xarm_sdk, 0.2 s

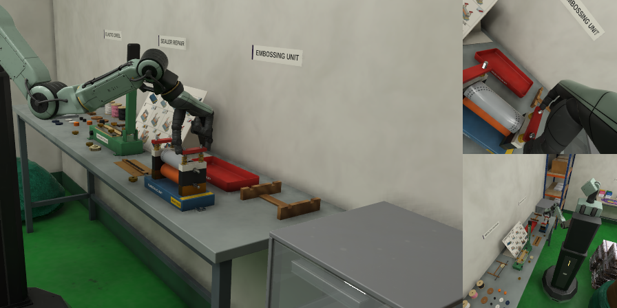R 551 483 178, 13 1 -99, -1 100 1, 52, tips 20 5 149, 19 99 150, 8 54 76, -14 51 67. Base. Camera 1737 -220 534, -79 55 -26, 57 82 3
arm.set_servo_cartesian([550.5, 483.1, 178.0, 179.6, 7.3, -179.7])
arm.set_gripper_position(385)
arm.move_thumb(19.5, 5.0, 148.6)
arm.move_index(19.5, 98.7, 149.7)
arm.move_middle(8.2, 54.0, 75.8)
arm.move_ring(-13.5, 51.3, 67.4)
base.move(0.0, 0.0, 0.0)

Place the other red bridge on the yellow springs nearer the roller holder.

arm.set_servo_cartesian([550.4, 482.2, 171.8, 179.6, 7.3, -179.6])
arm.set_gripper_position(274)
arm.move_thumb(20.3, 19.0, 148.5)
arm.move_index(20.0, 87.1, 149.0)
arm.move_middle(8.2, 53.2, 76.4)
arm.move_ring(-13.5, 50.5, 67.9)
